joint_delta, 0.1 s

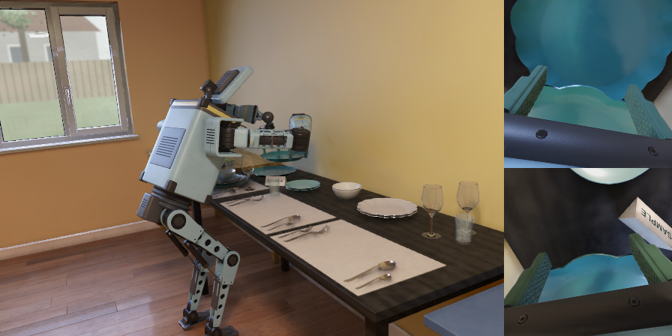R joints 111 34 -72 89 -96 98 152, 573 -172 150, 2 10 -99, -99 16 0, 91. L joints 138 17 -118 69 -61 73 125, 618 115 150, -2 -9 -100, 99 -14 0, 90. Torso joints 361. Base. Camera -929 -1800 566, 57 79 -21, 80 -60 -7

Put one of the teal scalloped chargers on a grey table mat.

R498496507506507486500499 L499498511507511491502499 B492504465
